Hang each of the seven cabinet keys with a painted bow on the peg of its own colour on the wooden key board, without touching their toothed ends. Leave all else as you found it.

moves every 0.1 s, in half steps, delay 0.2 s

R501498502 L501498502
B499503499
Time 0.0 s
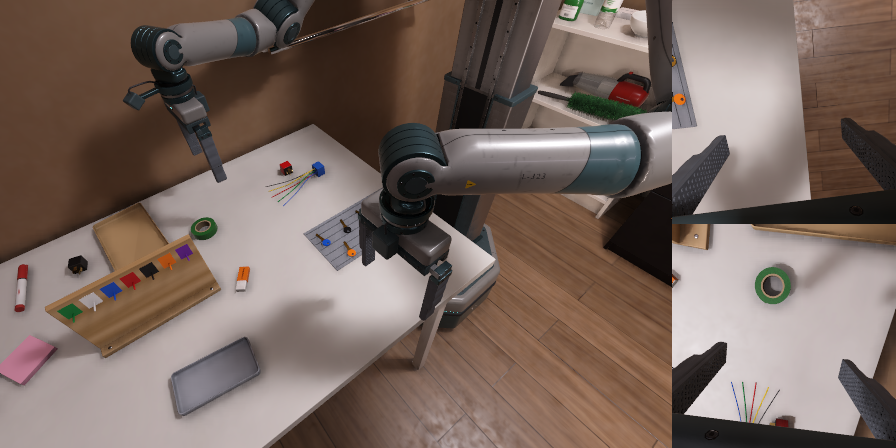C549 R418627413500600500438500578128e462572485 L521632329500600500562500422128e606562335

B497510497
B494520494
B491530492
B488539489
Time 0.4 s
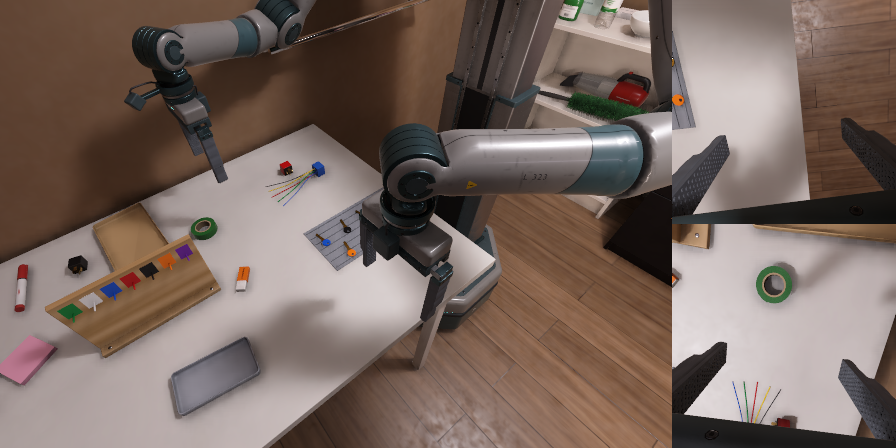C549 R421627412500600500439500579128e466572484 L523632326501600500561500421128e608562333

B486546487
B485553485
L501498502 B483558483
B482562482
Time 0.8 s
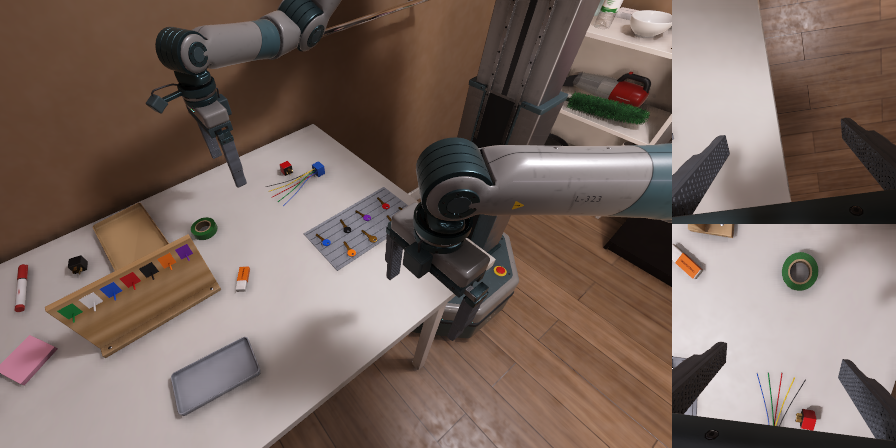C549 R438627406500600500442500581128e483572476 L536632316500600500558500419128e619562320

B482563481
B482564481
B481563482
B482561483
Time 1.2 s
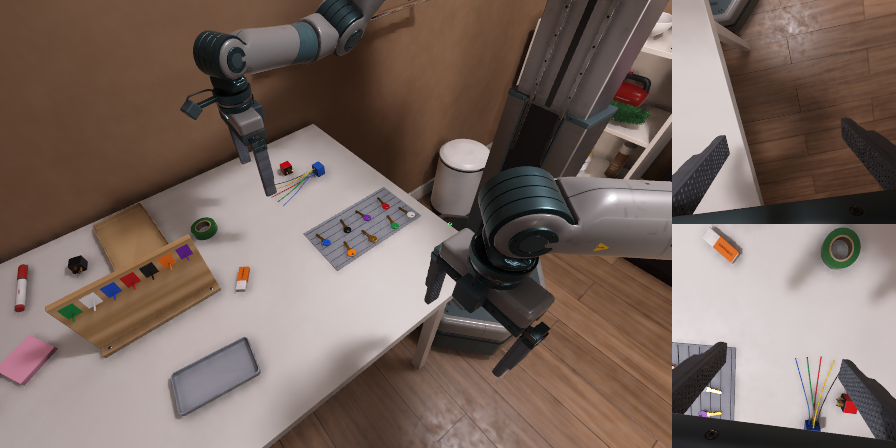C549 R455627399500600500446500584128e506572466 L548632304500600500554500416128e633562302

B484556484
B485550485
B487543487
B490535490
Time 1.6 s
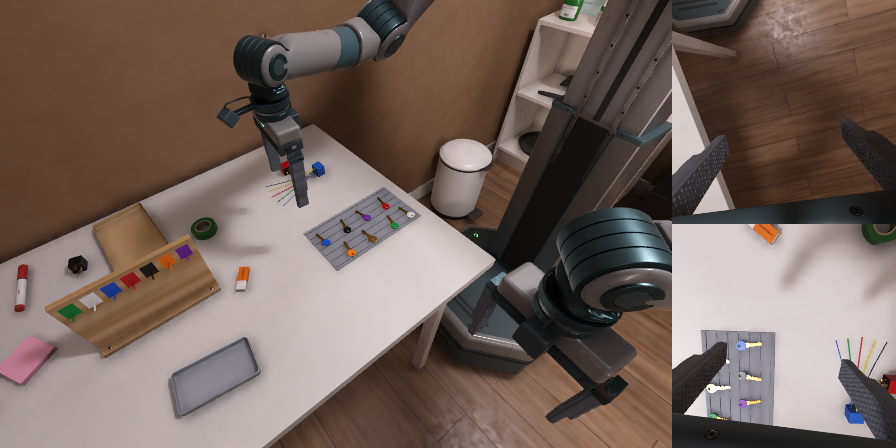C549 R472627390500600501450499587128e527572454 L561632290500600500550500413128e645562284

B492526493
B495516496
B498506498
B500503496
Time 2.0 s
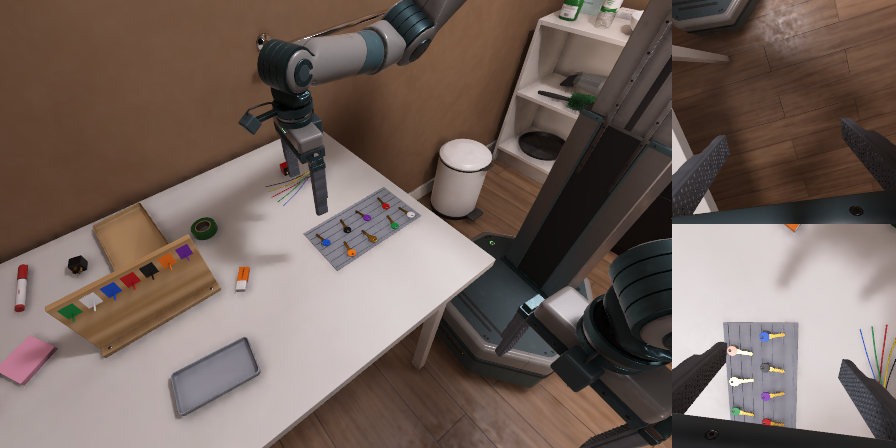C549 R480627385500600501452499588128e536572449 L566632284500600500548500412128e651562276

B500505491
B499510484
B499515479
B500520473
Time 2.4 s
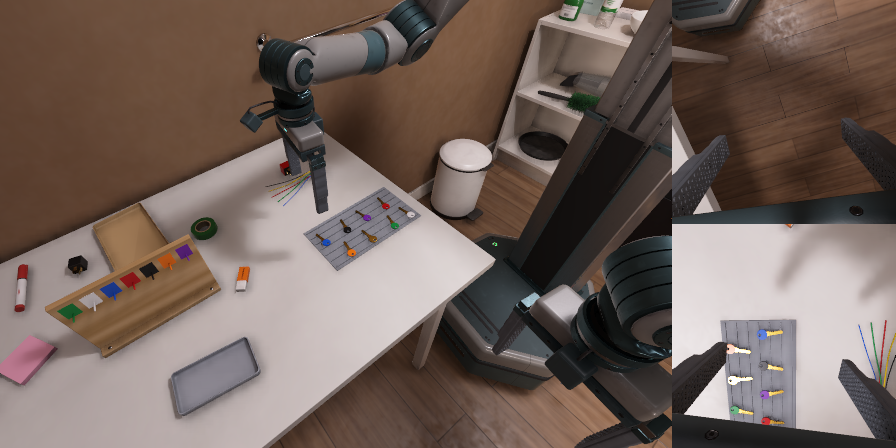C549 R480627390500600500456500590128e539572450 L562632285500600500544500410128e648562274

B500524466
B499527460
B500531454
B500535449
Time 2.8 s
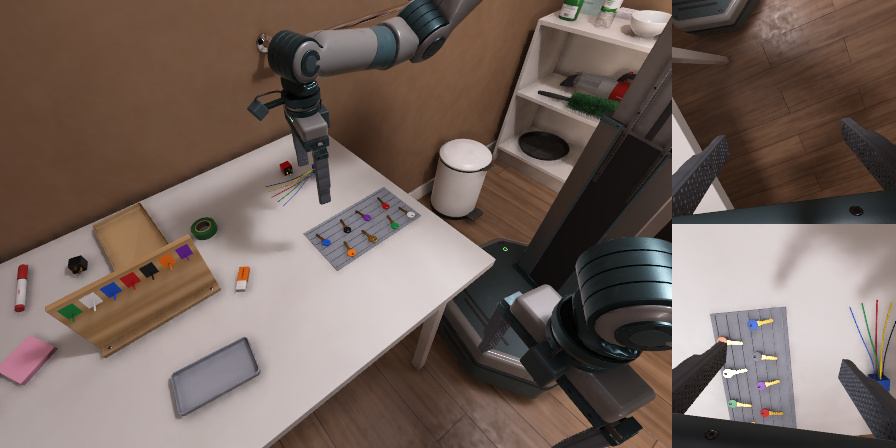C549 R483627397500600500464500593128e547572452 L555632285500600500536500407128e639562266

B500538444
B500541440
B501544436
B501547431
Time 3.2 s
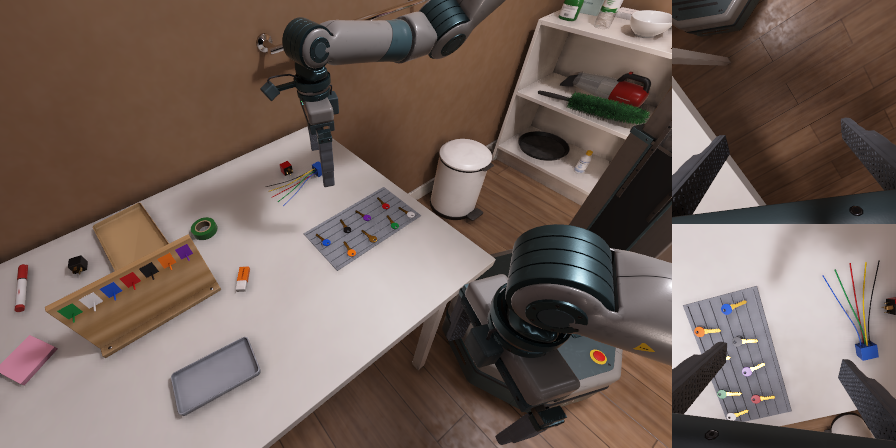C549 R490627414500600500483500598128e561572456 L539632291500600500517500402128e620562257

B501549428
B501551425
B501553422
B501555419
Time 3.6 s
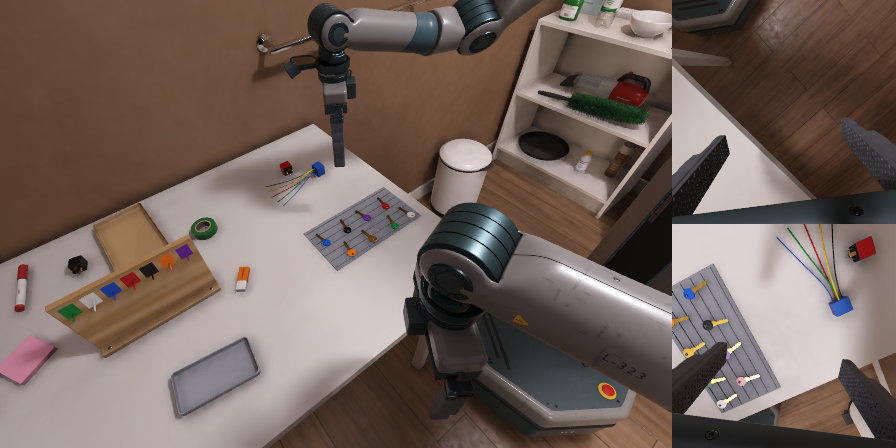C549 R500627429500600500502500600128e580572456 L524632299500600500498500400128e594562250

B501556418
B502557417
B502557416
B502557416
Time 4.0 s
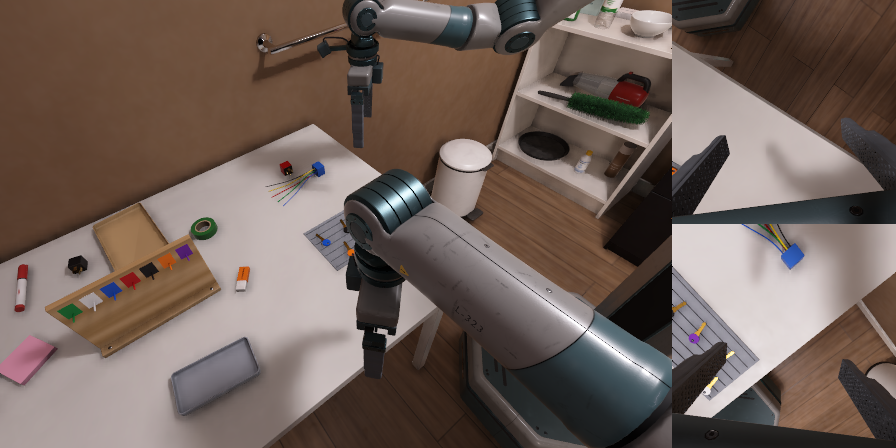C549 R517627446500600500527500596128e601572452 L508632313500600500473500404128e563562248

B502557416
B501557417
B501556418
R504498499 B501555420
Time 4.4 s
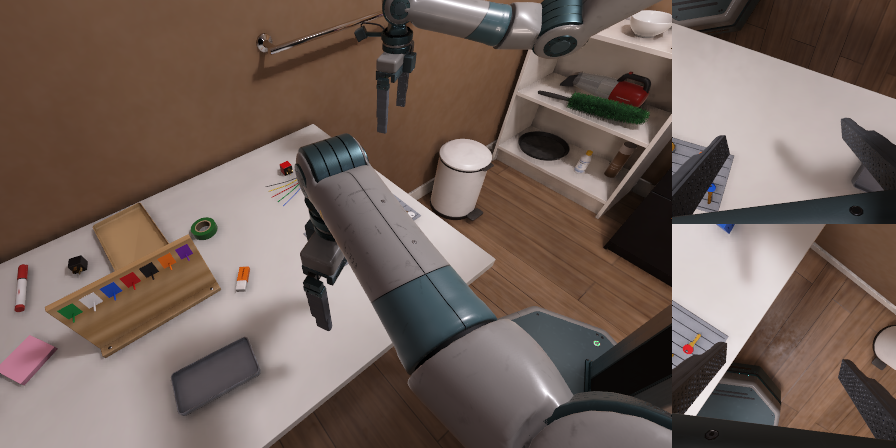C549 R538627458500600500551500586128e621572442 L495632332500600500449500414128e532562255

B501553422
B501551425
B501549428
B501547431
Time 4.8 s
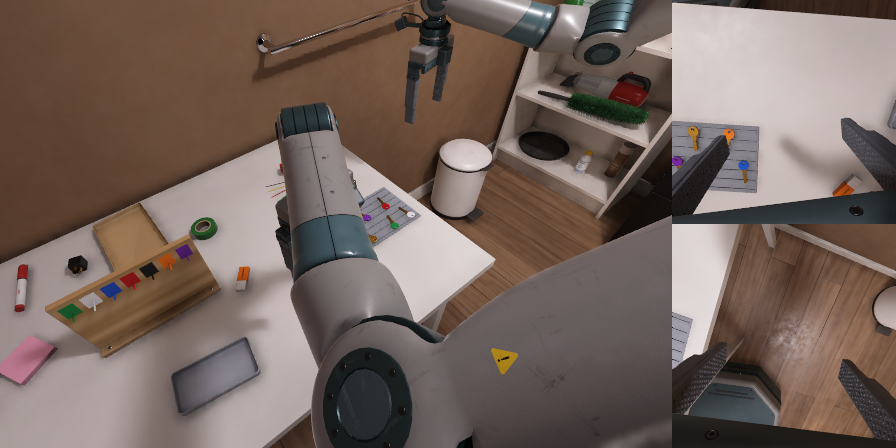C549 R559627463500600500570500572128e636572429 L488632351500600500430500428128e506562268

B501544435
B501541440
B500538445
B500535449
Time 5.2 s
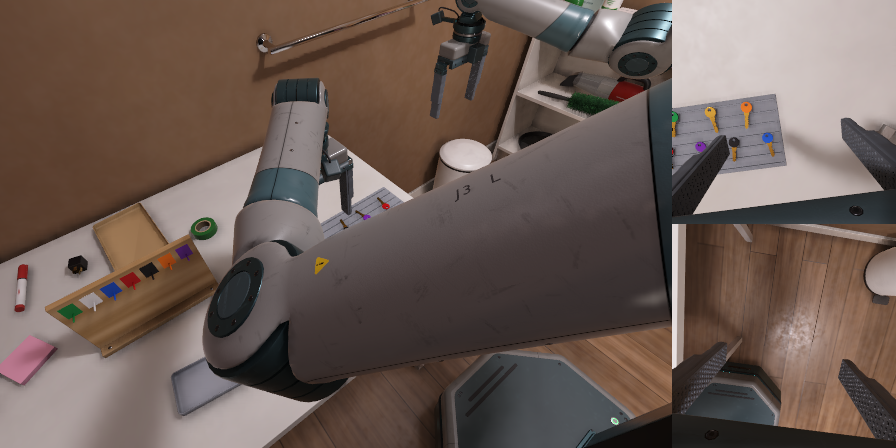C549 R580627464500600500584500555128e647572415 L486632370500600500416500445128e486562283

B500531454
B500527460
B499523466
B499519472
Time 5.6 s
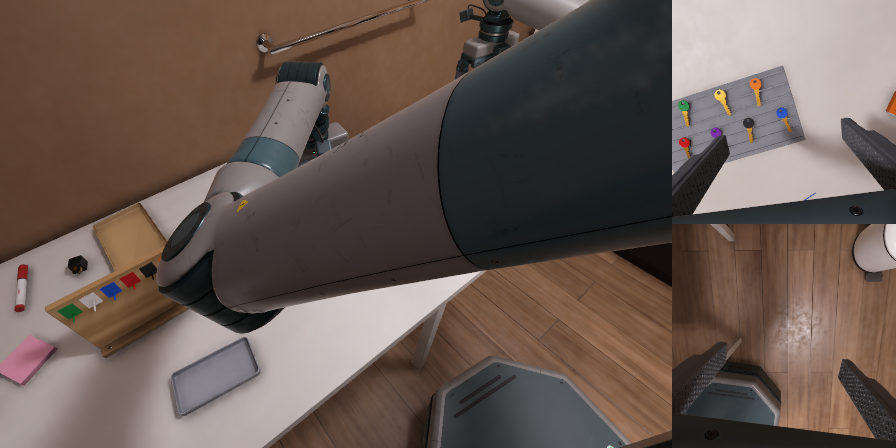C549 R591627463500600500590500544128e652572404 L486632381500600500410500456128e475562297

B500515479
B500510485
B500506491
hold
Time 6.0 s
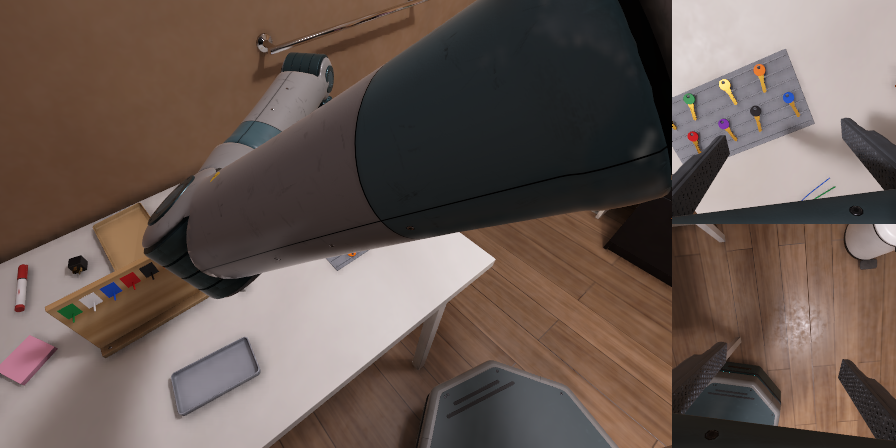C549 R598627461500600500593500537128e654572398 L487632387500600500407500463128e470562304

hold
hold
hold
hold
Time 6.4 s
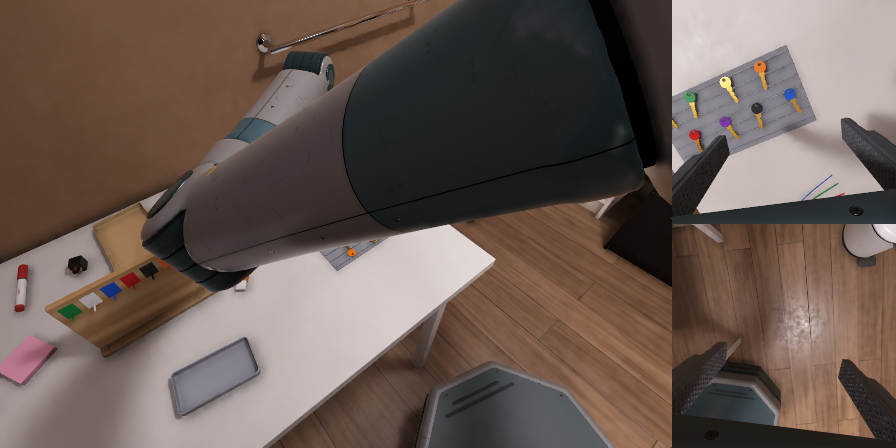C549 R598627461500600500593500537128e654572398 L488632388500600500407500463128e469562304

L516498501500500500460
L531496503500500500460
L558496507503498500460
L578494510503498500460
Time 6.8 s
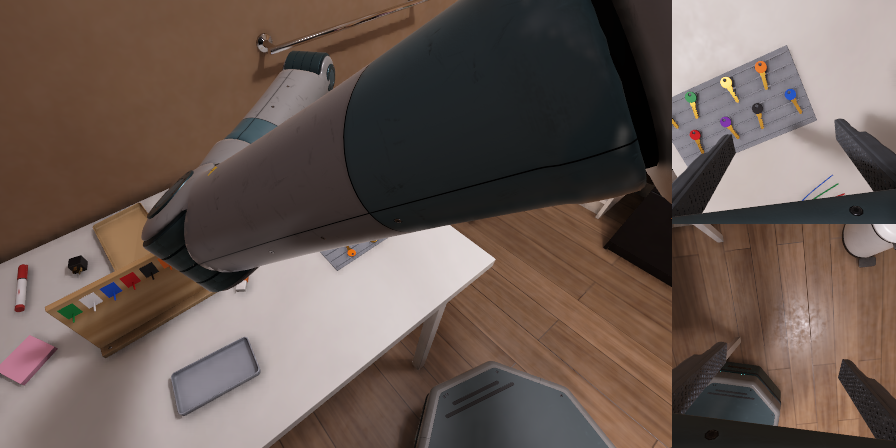C549 R598627461500600500593500537128e654572398 L489632388500600500407500463087e470562305

L600496513503498500460
L617498515503498500476
L624502517
L627508517500498500500
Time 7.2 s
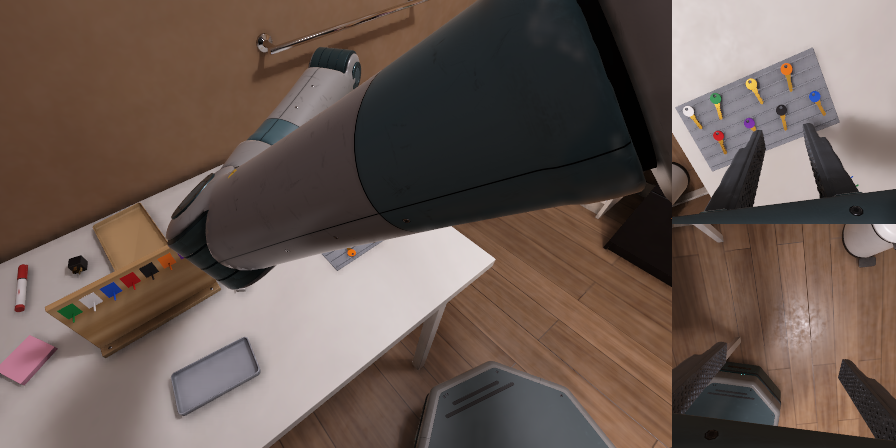C549 R598627461500600500593500537128e654572398 L505631390500600502408501462029e475566308

L619518517
L605528514497496500500
L578536510
L552540504
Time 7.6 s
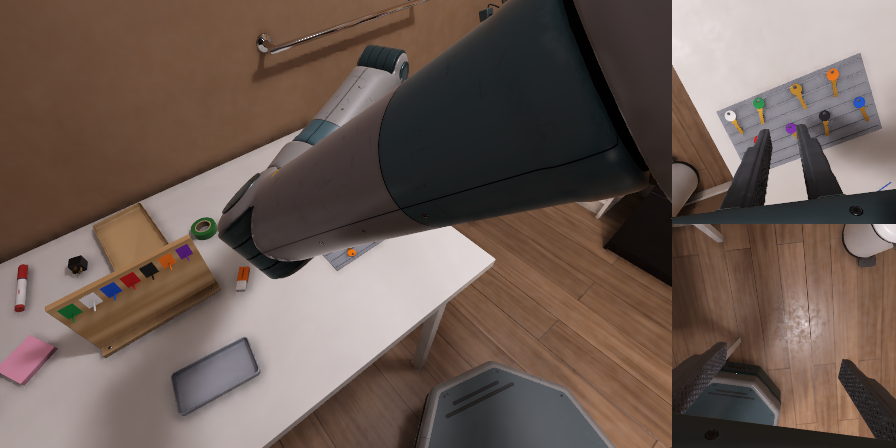C549 R598627461500600500593500537128e654572398 L522634392500600501408500461029e484573315

L528542500
L513538499
L504528499500500500500
hold
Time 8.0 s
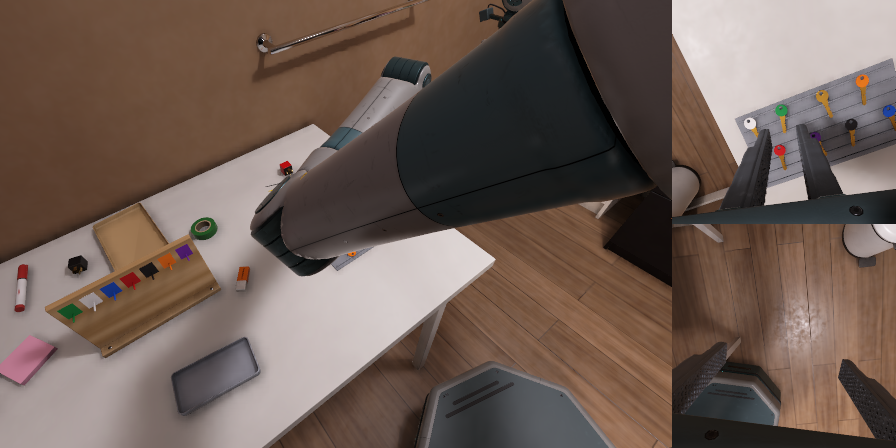C549 R598627461500600500593500537128e654572398 L528641393500600500409500460029e490576316

L501504499
hold
hold
hold
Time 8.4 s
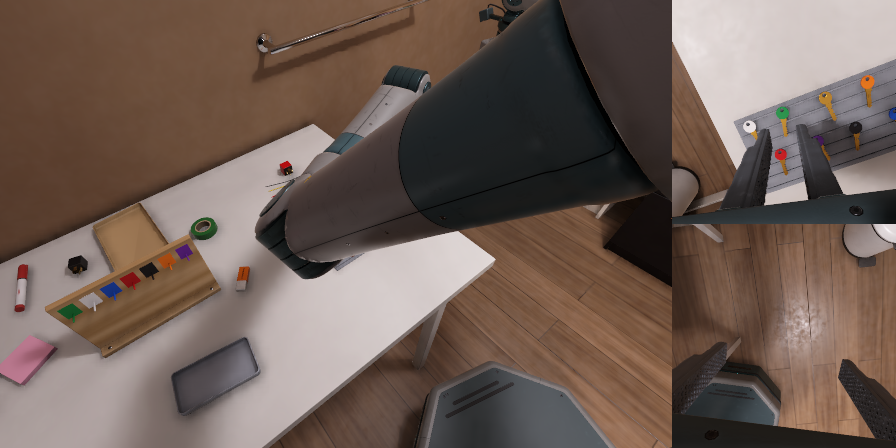C549 R598627461500600500593500537128e654572398 L528643393500600500409500460029e490577316

hold
hold
L501496496
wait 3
L503514497
L506532494500498500500
L506552492
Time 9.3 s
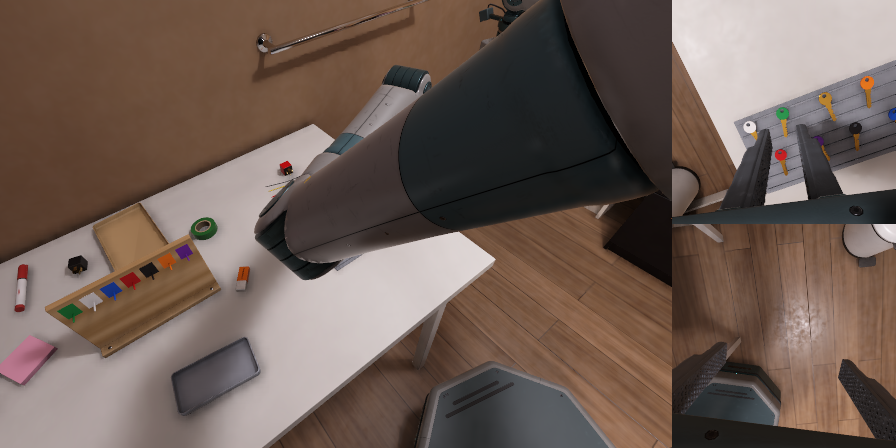C549 R598627461500600500593500537128e654572398 L528643392500600500409500460029e490577316

L506564492e516514496
L504574493500498500500
L503578494
L501568496
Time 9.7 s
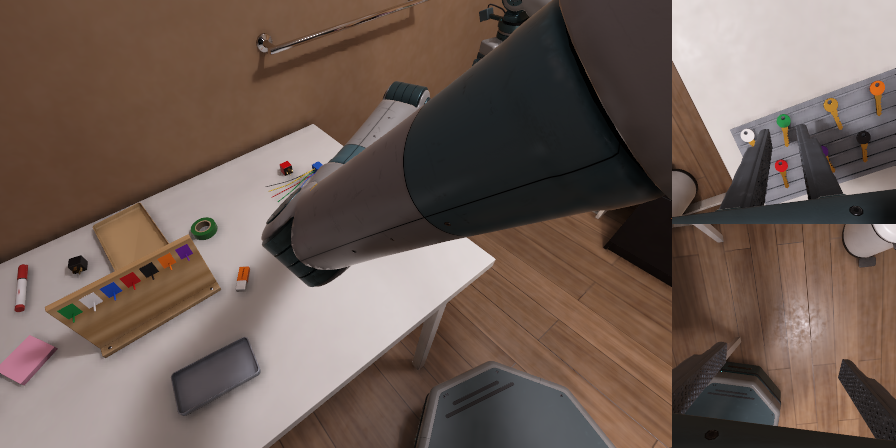C549 R598627461500600500593500537128e654572398 L529652391500600500409500459029e492579315

L503550497
L501532499
L501520499
hold
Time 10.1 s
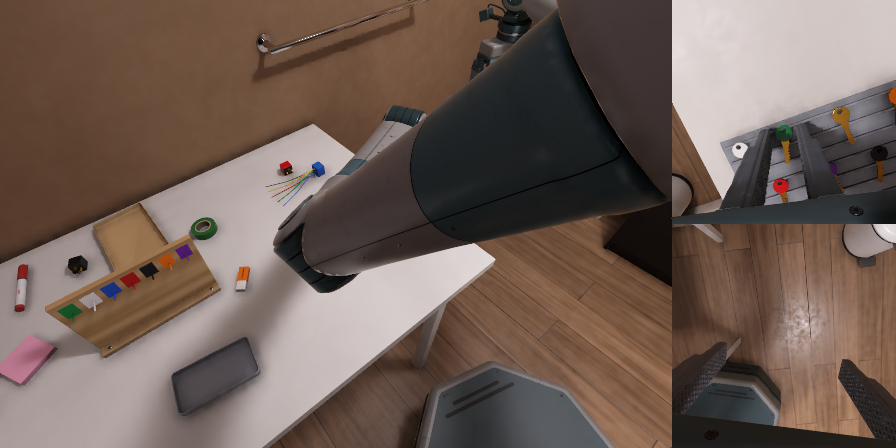C549 R598627461500600500593500537128e654572398 L529662391500600499409500458029e495582314

L500506497
L500502497
hold
hold
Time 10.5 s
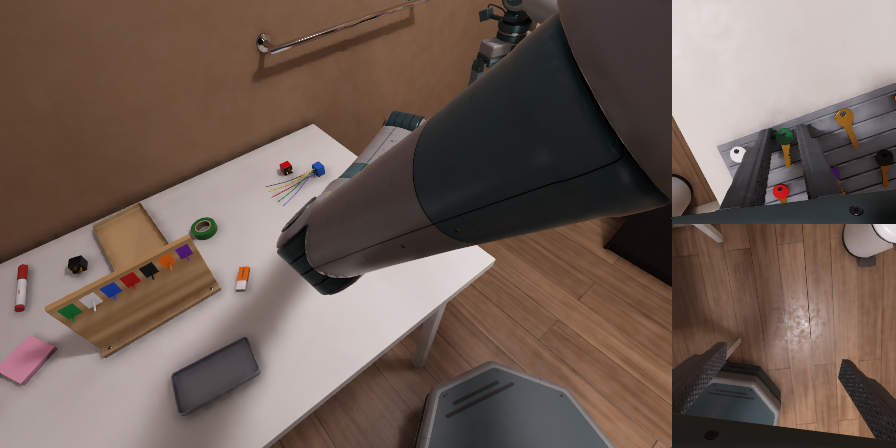C549 R598627461500600500593500537128e654572398 L529663391500600500409500458028e496582314

L500500497500500500493
hold
L501500499500500500493
hold
hold
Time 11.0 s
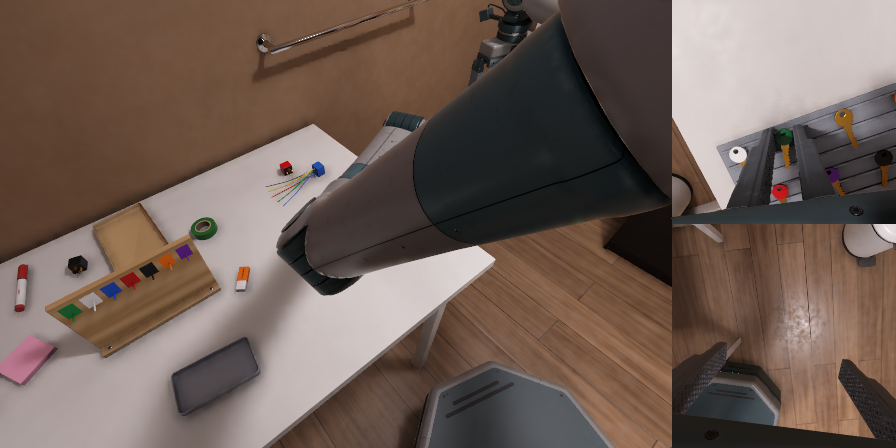C549 R598627461500600500593500537128e654572398 L529663391500600500409500458019e496582314

hold
L501500499500500500493
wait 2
L501486499
L501470499
L500444497501498499500
L497426497503494497500
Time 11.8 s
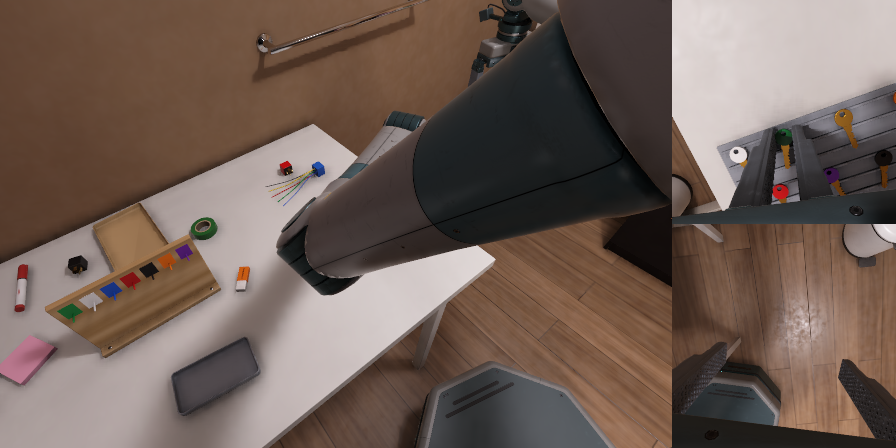C549 R598627461500600500593500537128e654572398 L529662391500600500409500458019e495582314

L492424492506484489500
L486434486511472480500
L479450479514462475500
L476460476516456470500
